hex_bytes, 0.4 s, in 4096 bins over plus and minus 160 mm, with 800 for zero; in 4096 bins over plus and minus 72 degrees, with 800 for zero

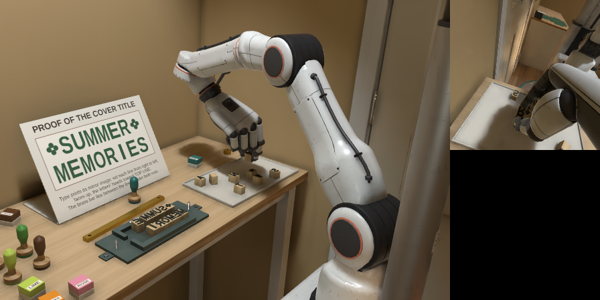R 93 503 1242, 24 95 20, 72 -4 -69, 10, tips 22 44 177, 22 86 178, 9 64 90, -14 60 80, -31 59 72. Base. Camera 571, 2 37 93, 100 -5 0

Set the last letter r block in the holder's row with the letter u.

35088867B80F7FA7E2FFF800800800800800800800800800800800800800800800800800800
